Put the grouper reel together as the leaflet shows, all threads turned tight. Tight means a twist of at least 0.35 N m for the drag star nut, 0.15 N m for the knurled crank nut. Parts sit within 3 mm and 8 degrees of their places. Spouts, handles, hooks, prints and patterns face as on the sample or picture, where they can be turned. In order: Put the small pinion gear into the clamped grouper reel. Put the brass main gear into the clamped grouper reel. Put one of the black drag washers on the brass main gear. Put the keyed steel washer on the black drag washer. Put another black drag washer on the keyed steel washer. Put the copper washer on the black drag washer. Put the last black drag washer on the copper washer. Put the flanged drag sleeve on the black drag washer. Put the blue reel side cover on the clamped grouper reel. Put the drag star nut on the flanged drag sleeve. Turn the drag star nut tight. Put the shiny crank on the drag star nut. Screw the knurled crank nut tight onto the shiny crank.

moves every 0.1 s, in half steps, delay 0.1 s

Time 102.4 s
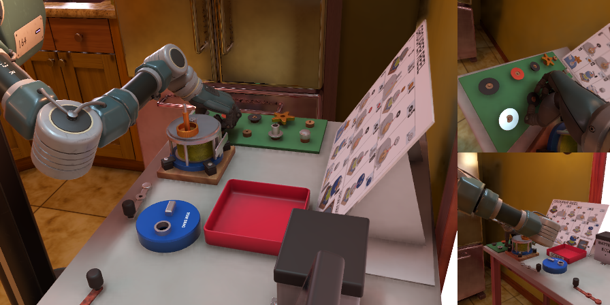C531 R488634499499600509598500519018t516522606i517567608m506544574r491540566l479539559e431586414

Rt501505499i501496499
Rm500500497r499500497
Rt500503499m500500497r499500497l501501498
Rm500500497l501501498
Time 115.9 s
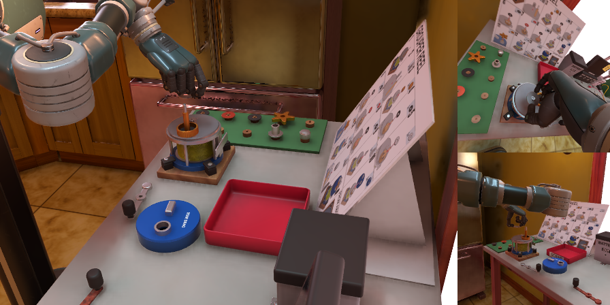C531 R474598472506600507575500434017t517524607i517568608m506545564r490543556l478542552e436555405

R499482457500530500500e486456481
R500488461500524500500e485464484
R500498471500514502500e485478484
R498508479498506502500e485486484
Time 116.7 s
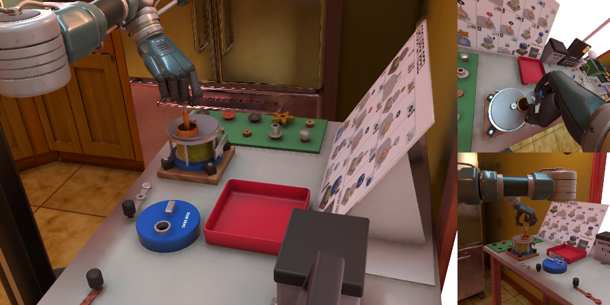C531 R474597461507600505559500419017t517524607i517568608m506545564r490543556l478542552e432545401

hold
hold
hold
hold
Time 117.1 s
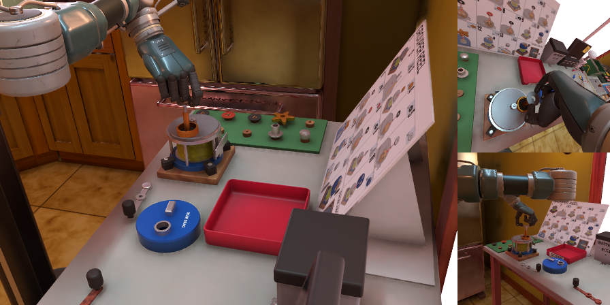C531 R474597461507600505559500420017t517524607i517568608m506545564r490543556l478542552e432546401

hold
hold
hold
hold
R497498503
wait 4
R496502501e497492497
R495504503e497486495
R495504503e497486495
R497506503e498488498
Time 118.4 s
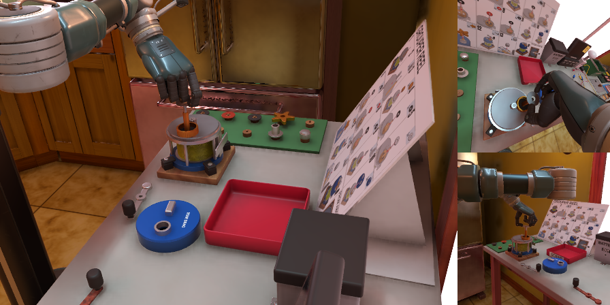C531 R474598461507600505559500420017t517524607i517568608m506545564r490543556l478542552e432543401

R498508502e500488502
R500510502e498490498
R498510502e500490502
R498510502e500492502
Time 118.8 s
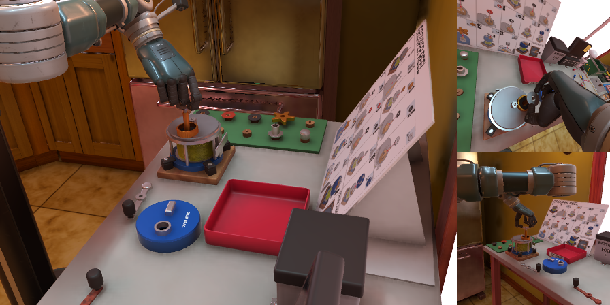C531 R474600461507600505559500420017t517524607i517568608m506545564r490543556l478542552e432541401

R497510503
R497508503
R500506502
R500506502
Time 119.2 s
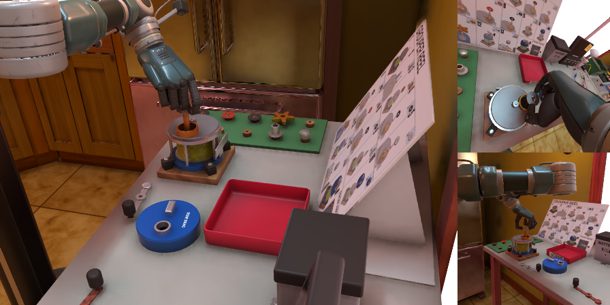C531 R474602461507600505559500420017t517524607i517568608m506545564r490543556l478542552e432541402

R498504502
R497504503
R497506503
R499508504
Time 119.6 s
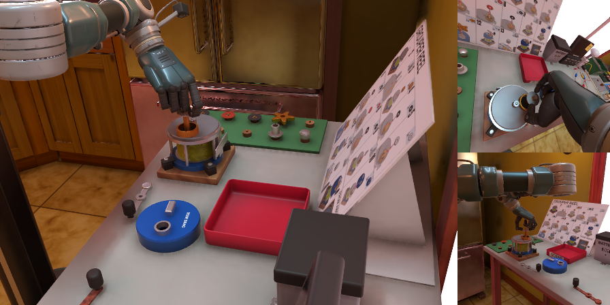C531 R474603461507600505559500420017t517524607i517568608m506545564r490543556l478542552e433542402

R500510502
R498510502
R498510502
R497510503
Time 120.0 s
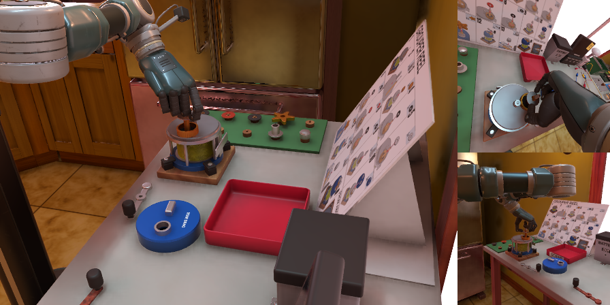C531 R474605461507600505559500420017t517524607i517568608m506545564r490543556l478542552e433543402

R497512503
R498512502t500503499i501493497
R500510502
R500508502
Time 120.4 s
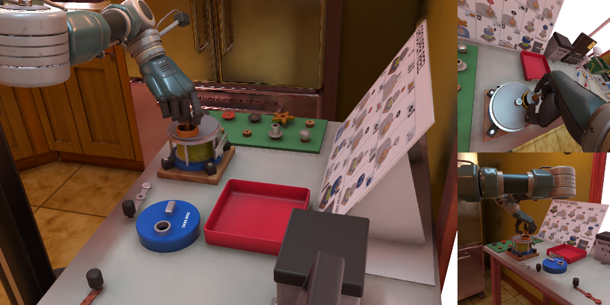C531 R474608461507600505559500420017t517524607i517568608m506545564r490543556l478542552e433544402

R497508503
R497508503
R498506502
R498504502
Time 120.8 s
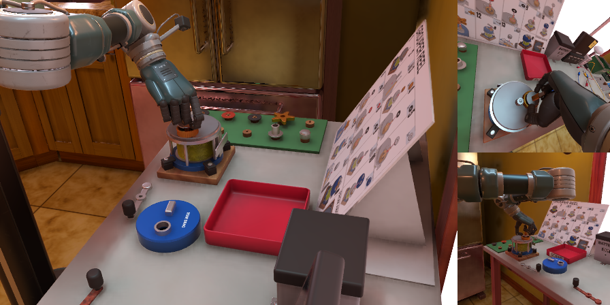C531 R474610461507600505559500420017t517524607i517568608m506545564r490543556l478542552e433545402

hold
hold
hold
Rt500502500i500497499
R499498504t499500500i500499500
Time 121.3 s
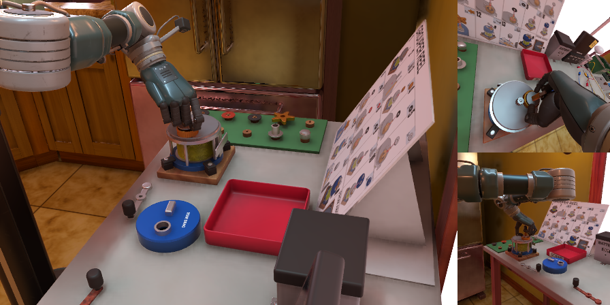C531 R474610461507600505559500420017t517524607i517568608m506545564r490543556l478542552e433545402

R499496504t500499500i500501500
R499494504t500498500i500502500
R497484503t500497500i500503500
R497474503t500496500i500504500
